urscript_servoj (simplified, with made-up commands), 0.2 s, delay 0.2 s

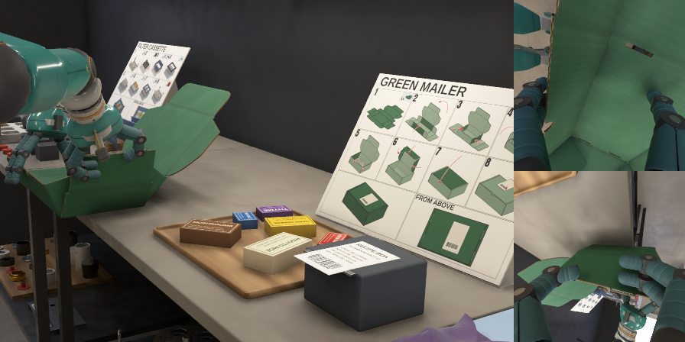R joints 67 79 -55 124 76 -48 -103, 487 -161 112, 44 48 -76, -89 30 -33, 46, tips 0 -32 130, 12 31 131, -12 30 130. L joints 91 56 -81 97 105 -75 -105, 445 123 35, -18 -17 -97, 93 28 -22, 126, tips 0 74 145, 12 -72 146, -12 -73 147. Torso joints 467. Base. Camera 46 -1297 385, 53 81 -23, 84 -54 1
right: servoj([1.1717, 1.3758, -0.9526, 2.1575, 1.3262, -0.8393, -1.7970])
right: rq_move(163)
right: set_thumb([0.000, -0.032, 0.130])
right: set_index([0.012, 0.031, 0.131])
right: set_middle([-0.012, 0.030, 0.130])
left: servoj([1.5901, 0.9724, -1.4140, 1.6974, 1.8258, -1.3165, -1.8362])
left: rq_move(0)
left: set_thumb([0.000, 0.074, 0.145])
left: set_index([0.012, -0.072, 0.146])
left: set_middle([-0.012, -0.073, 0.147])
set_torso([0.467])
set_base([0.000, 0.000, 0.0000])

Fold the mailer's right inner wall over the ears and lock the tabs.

right: servoj([1.2835, 1.1708, -0.9454, 1.8972, 1.6621, -1.0052, -1.8645])
right: set_index([0.012, 0.030, 0.131])
right: set_middle([-0.012, 0.030, 0.131])
left: servoj([1.5706, 0.9552, -1.4112, 1.6784, 1.8450, -1.2736, -1.6484])
left: rq_move(23)
left: set_thumb([0.000, 0.065, 0.148])
left: set_middle([-0.012, -0.071, 0.147])
set_torso([0.466])
set_base([0.000, 0.000, 0.0001])
